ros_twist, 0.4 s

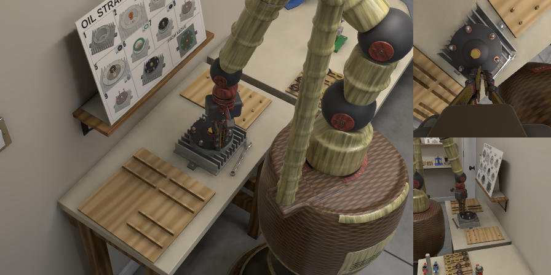R 274 202 81, 0 0 -100, -26 -97 0, 6. Camera -601 755 1329, 56 -32 -77, -47 -88 3

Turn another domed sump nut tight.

twist: {linear: {x: 0.000, y: 0.000, z: 0.000}, angular: {x: 0.00, y: 0.00, z: 0.00}}
gripper: {position: 0.017}
